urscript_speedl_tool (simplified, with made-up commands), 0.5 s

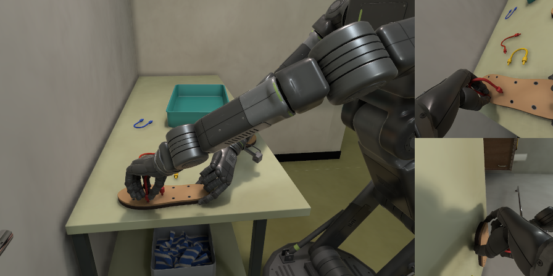R -15 442 604, -76 64 -12, 15 0 -99, 37, tips 15 13 124, 15 85 126, 6 45 63, -10 42 56, -22 42 51. L -142 410 554, -19 98 5, 75 18 -64, 3, tips 15 -38 125, 21 -56 125, 4 -56 126, -12 -50 122, -27 -52 109. Base. Camera 454, 0 42 91, 100 -1 0

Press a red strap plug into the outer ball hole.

right: speedl(in_tool([0.000, 0.000, 0.000, 0.00, 0.00, 0.00]), a=5)
right: rq_move(196)
right: set_thumb([0.000, 0.000, 0.000])
right: set_index([0.000, 0.000, 0.000])
right: set_middle([0.000, 0.000, 0.000])
right: set_ring([0.000, 0.000, 0.000])
right: set_little([0.000, 0.000, 0.000])
left: speedl(in_tool([0.005, 0.000, 0.012, -0.09, -0.05, 0.02]), a=5)
left: rq_move(255)
left: set_thumb([0.000, 0.000, 0.000])
left: set_index([0.000, 0.000, 0.000])
left: set_middle([0.000, 0.000, 0.000])
left: set_ring([0.000, 0.000, 0.000])
left: set_little([0.000, 0.000, 0.000])
set_base([0.000, 0.000, 0.000])
